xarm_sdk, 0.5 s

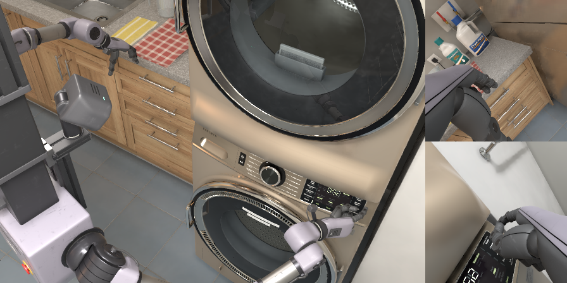R 745 -507 972, 88 39 -27, 41 -91 0, 0, tips 33 78 94, 26 110 121, 5 40 64, -11 38 59, -27 36 54. L 593 425 1092, 0 0 -100, -100 0 0, 96, tips 15 12 123, 26 -105 124, 5 -106 125, -16 -106 122, -40 -102 103. Base. Camera -160 -807 2175, 49 48 -73, 71 -70 1
right.set_servo_cartesian([745.2, -507.1, 972.4, 179.7, -74.1, 24.3])
right.set_gripper_position(0)
right.move_thumb(32.6, 77.9, 94.5)
right.move_index(26.5, 110.4, 121.1)
right.move_middle(5.0, 40.3, 64.0)
right.move_ring(-11.2, 37.5, 58.6)
right.move_little(-26.8, 36.1, 54.5)
left.set_servo_cartesian([592.6, 424.7, 1092.5, -180.0, 0.0, -90.0])
left.set_gripper_position(850)
left.move_thumb(15.0, 12.0, 123.1)
left.move_index(25.9, -105.4, 124.4)
left.move_middle(5.0, -106.2, 125.3)
left.move_ring(-16.1, -106.4, 121.7)
left.move_little(-39.7, -102.0, 103.2)
base.move(0.0, 0.0, 0.0)

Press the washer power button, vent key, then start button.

right.set_servo_cartesian([752.0, -481.4, 965.0, 179.3, -74.1, 25.1])
right.move_thumb(32.9, 77.8, 94.6)
right.move_index(26.1, 110.9, 121.2)
right.move_middle(5.0, 40.7, 63.6)
right.move_ring(-10.7, 37.6, 59.0)
left.set_servo_cartesian([592.6, 424.6, 1092.5, -180.0, 0.0, -90.0])
base.move(0.1, 0.0, 0.0)
